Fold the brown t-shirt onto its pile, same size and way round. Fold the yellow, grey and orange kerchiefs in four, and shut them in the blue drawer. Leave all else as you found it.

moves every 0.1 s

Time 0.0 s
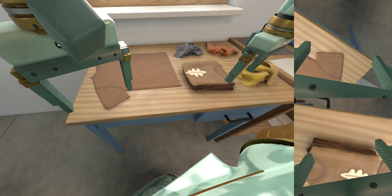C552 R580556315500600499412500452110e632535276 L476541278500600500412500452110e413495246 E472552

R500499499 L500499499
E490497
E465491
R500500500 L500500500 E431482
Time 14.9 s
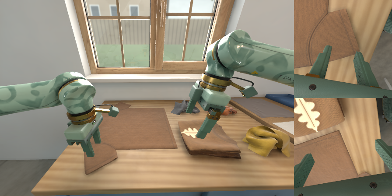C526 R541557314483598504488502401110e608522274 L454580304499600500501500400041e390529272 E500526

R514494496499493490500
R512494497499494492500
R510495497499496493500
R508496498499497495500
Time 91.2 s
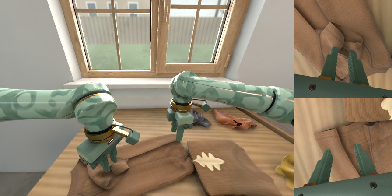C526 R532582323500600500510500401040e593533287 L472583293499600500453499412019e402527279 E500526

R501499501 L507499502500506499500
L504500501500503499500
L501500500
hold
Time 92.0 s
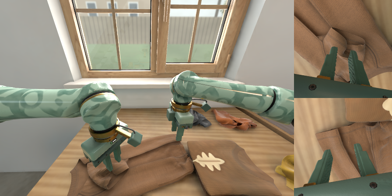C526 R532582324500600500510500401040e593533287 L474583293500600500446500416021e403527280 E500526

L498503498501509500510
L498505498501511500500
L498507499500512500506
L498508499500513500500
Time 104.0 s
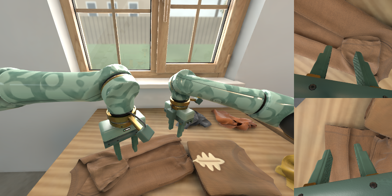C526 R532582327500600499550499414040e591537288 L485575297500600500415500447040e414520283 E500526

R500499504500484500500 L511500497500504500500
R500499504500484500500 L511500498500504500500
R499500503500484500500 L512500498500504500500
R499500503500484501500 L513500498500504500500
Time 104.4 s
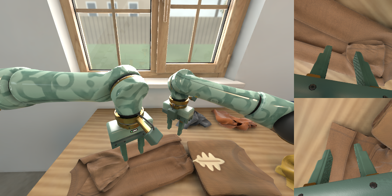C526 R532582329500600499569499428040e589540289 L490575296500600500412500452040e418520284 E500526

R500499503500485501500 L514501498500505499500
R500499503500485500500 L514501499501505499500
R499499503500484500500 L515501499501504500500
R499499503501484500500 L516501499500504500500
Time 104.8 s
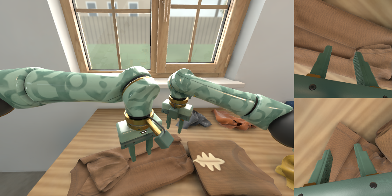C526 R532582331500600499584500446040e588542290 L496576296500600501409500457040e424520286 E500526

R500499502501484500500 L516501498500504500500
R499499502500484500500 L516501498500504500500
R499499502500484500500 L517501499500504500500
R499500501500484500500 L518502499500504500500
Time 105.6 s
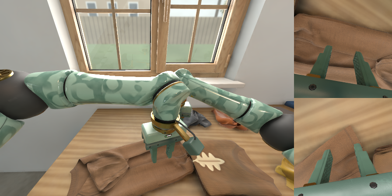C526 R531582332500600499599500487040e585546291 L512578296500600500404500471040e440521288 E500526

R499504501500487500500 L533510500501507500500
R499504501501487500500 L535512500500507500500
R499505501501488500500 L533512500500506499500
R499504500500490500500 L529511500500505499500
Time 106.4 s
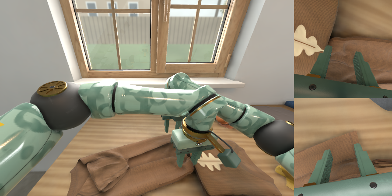C526 R531586333500600499599500513040e584551291 L532586297500600500402500483040e461526287 E500526

R500499500
hold
L500500499
R500501499 L500501500
R500503499 L499503500
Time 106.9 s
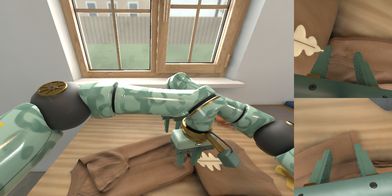C526 R531586333500600499599500512040e584551291 L532586297500600500402500483040e461526287 E500526

R500506499 L498506500
R500508499 L498509501
R500510499 L497511501
R500511500501500501500 L497512501
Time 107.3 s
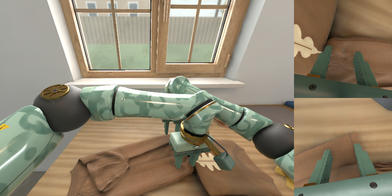C526 R531589333501600499599500512040e584554291 L531590297500600500402500483040e460528288 E500526

R500511500 L497511501
R500510499 L498509501
R500507499 L498507500
R500504499 L498505500
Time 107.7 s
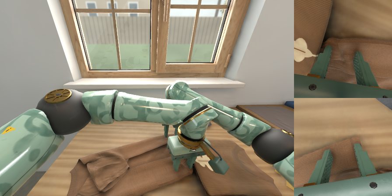C526 R531594333500600500599500512040e585558290 L530594298500600500402500483040e459530289 E500526

R500502499
hold
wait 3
L500500499
R500501500 L500501499
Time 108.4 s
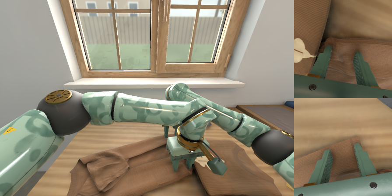C526 R531594333500600500599500512040e585558290 L530595298500600500402500483040e459531289 E500526

R500502500 L500502499
R500503499 L500502499
R500503499 L500502499
R500503499 L500502500
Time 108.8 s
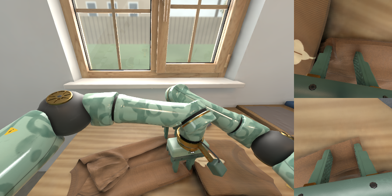C526 R531596333500600500599500512040e585559290 L530595298500600500402500483040e459531289 E500526

R499503499 L500503500
R499503499
L500502499
hold
L500502500
L500502500500500500500
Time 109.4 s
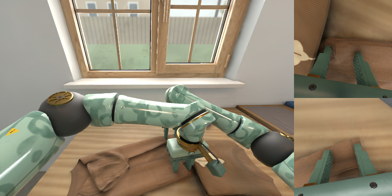C526 R531596333500600501599500512040e585560290 L530596298500600500402500483039e459532289 E500526

R500503500500500500493 L500502499500500500493
hold
R500502499
L500503500500500500504
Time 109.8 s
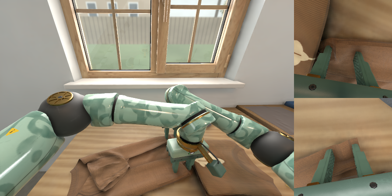C526 R531596333500600501599500513033e585560290 L530596298500600500402501483039e459532289 E500526

hold
R500503500 L500502499500500500505
hold
hold
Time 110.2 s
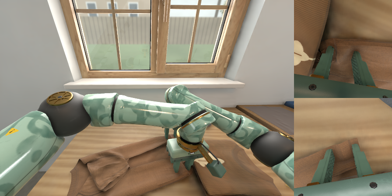C526 R531596333500600501599500513033e585560290 L530596298501600501402501483033e459532289 E500526

R500502499500500500492 L500502500500500500492
hold
R500503500
hold
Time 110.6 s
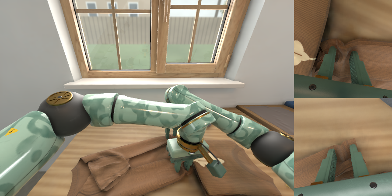C526 R531596333500600501599500513025e585560290 L530596298501600501401501483025e459532289 E500526

R500503500500500500494 L499503499499500501494
hold
hold
L500502500
R500502499499500500492 L500502500500500500492
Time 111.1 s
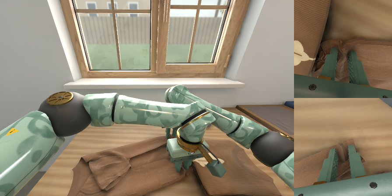C526 R531596333500600501599500513020e585560290 L530596298501600501401501483020e459532289 E500526

hold
R500503500 L499503499
hold
R501503500500500500494 L499502499500500501494
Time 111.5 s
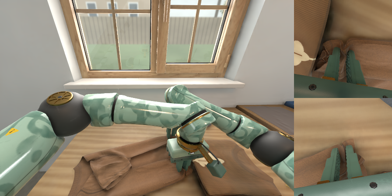C526 R531596333500600500599500513006e584560290 L530596298501600501401501483006e459532289 E500526

R501503500500500500494 L499502500499500501494
hold
hold
L500503499500500500500
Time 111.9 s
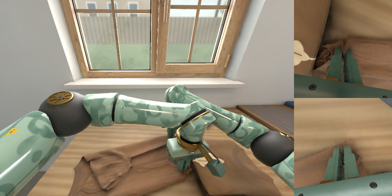C526 R531596333500600500599500513006e584560290 L530596298500600500401500483006e459532289 E500526

hold
R500503500
hold
hold
hold
L499502500
hold
hold
L500503499
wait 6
L499502500
hold
hold
L500503499
hold
hold
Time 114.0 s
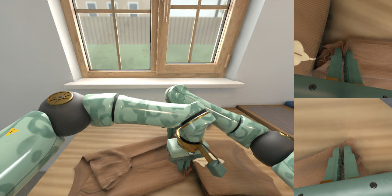C526 R531596333500600500599500513006e584560290 L530596298501600501401501483006e459532289 E500526

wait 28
R501500499500501500500 L499499499
R501496499 L498495499
R501491498500501500500 L497490498500501500500
R500485497500502500500 L497485497500502500500
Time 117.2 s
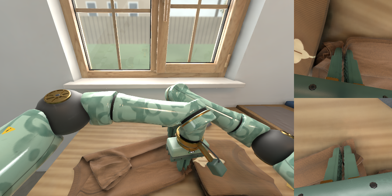C526 R531594333500600500599500512006e585558290 L529594297500600500401501484006e458530289 E500526

R501481495 L496482495500503500500
R501480495500502500500 L496480495499503501500
R502479494500502500500 L496479494499503501500
R502479493500502500500 L497480494
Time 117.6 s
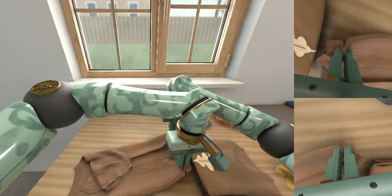C526 R531587331500600500600500509006e586551290 L528587296500600500401500487006e457525288 E500526

R502480492500502500500 L497481492500503500500
R502482492500503500500 L498481492500504500500
R503482491500503500500 L498481491500504500500
R504482490500503500500 L497482490500504500500
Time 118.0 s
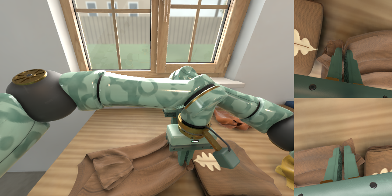C526 R532579328500600500600500505006e589544289 L527579293500600500400500492006e456520286 E500526

R505482489500503500500 L497483489500504500500
R505482488500503500500 L498483488500504500500
R505483486499503499500 L498483487500504501500
R506484486499503499500 L498483486500504500500
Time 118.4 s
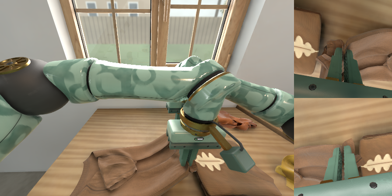C526 R534572324499600501600501501006e592538287 L526572289500600500400500497006e454515285 E500526

R506485486500502500500 L499485486499504500490
R505487488500502500500 L499488488499504500500
R504491490 L500491490
R503494493500501500500 L499494493500502500500
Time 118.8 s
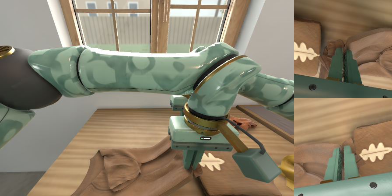C526 R536566318500600500600500498006e596533285 L526566283500600500400500503004e454512283 E500526

R502497496 L499497496
hold
hold
hold
hold
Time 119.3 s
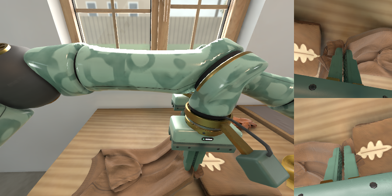C526 R537565317500600500600500497006e596532285 L525565282500600500400500504004e454511283 E500526

B500496500
B500486500
B500472500
B500459500
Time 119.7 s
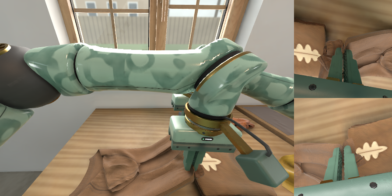C526 R537565317500600500600500497006e597532285 L526565283500600500400500504004e454511283 E500526

B500449500
B500444500
L501499499 B500443500
B500446501
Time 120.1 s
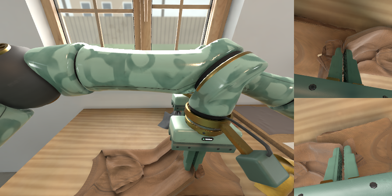C526 R537565317500600500600500497006e596532285 L525565282500600500400500504004e454511283 E500526

B500452501
B500462500
B500475500
hold
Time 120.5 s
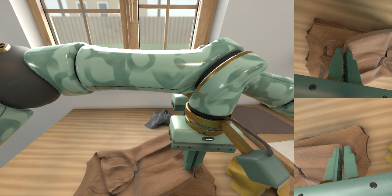C526 R537565317499600500600501497006e596532285 L525565282499600500400499504004e453511283 E500526

hold
hold
hold
hold
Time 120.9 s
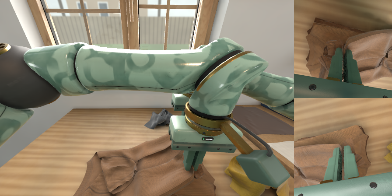C526 R537565317500600500600500497006e596532285 L525565282500600500400500504004e454511283 E500526

hold
hold
hold
hold
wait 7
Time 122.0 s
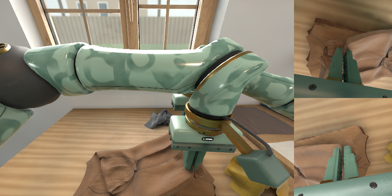C526 R537565317500600500600500497006e596532285 L525565282500600500400500504004e454511283 E500526

R501501499 L501501499
R502503499 L502504499
R503506500 L503507499
R504509500 L504509499
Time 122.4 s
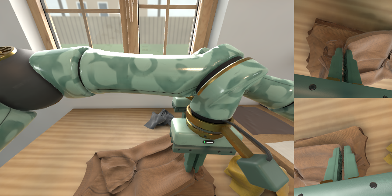C526 R538567317500600500600500497006e597533285 L526567282500600500400500504004e455512283 E500526

R504511500 L505512499
R505512499 L506513499
R504513499 L505514498
R504514499 L505514498501501500500
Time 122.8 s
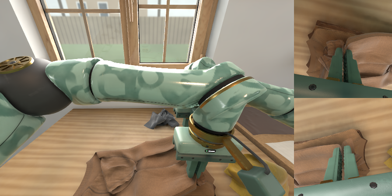C526 R539573317500600500600500497006e599538284 L529573282500600500400500504004e457515284 E500526

R503514500 L504514498
R503514500 L503514499
R503514500 L503514499
R502514499 L503514498
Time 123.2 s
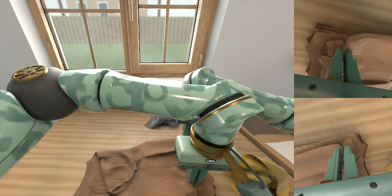C526 R541579317500600500600500497006e601542284 L530579282500600500400500505004e459519285 E500526

R502513499 L502513498
R501511499500500500500 L501511499
R501508499 L501509499
R500505500 L501506499
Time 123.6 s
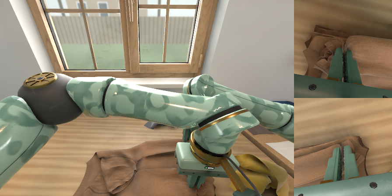C526 R542584317500600500600500497006e602546283 L531584282500600500400500505004e460521286 E500526

hold
R500501499
L500500499
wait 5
L500501499
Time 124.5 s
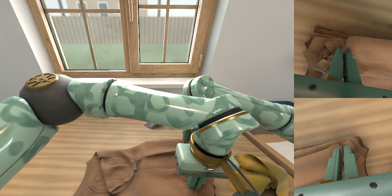C526 R542584317500600500600500497006e602547283 L531584282500600500400500505004e460522286 E500526

hold
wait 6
L500501500
hold
hold
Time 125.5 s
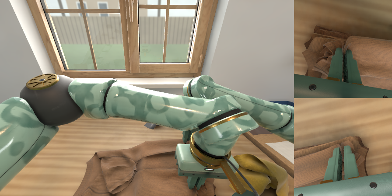C526 R542584317500600500600500497006e602547283 L531585282500600500400500505004e460522286 E500526

hold
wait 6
R500501500500500500511 L500500499500500500516
hold
hold
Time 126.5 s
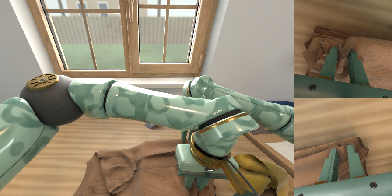C526 R542584317500600500600500497017e602547283 L531585281500600500400500505020e460522286 E500526

R499499499
R499499499500500500509 L499500500500500500513
hold
R500500500500500500509 L500500500500500500513
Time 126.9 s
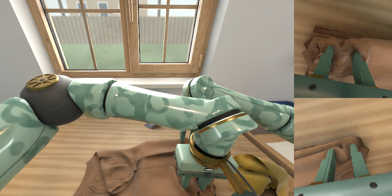C526 R541584317500600500600500497035e602547284 L531585282500600500400500505046e460522286 E500526

L500500499
R500501499
hold
hold
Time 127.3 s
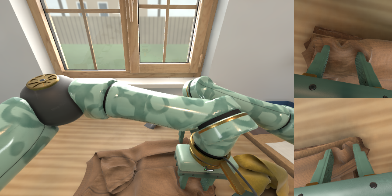C526 R541585317500600500600500497035e602547283 L531585281500600500400500505046e460522286 E500526

hold
R500496500 L500497499
R500492500 L500493499
R500487499 L500488499
R500484499 L500484499
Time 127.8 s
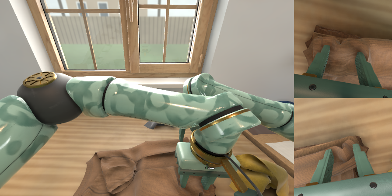C526 R541582317500600500600500497035e601545283 L531582281500600500400500505046e460521286 E500526

R499483499 L500482499499500499500
R498482500 L499482499499500499495
R494482500 L498482499500500500500
R490483500 L497483499
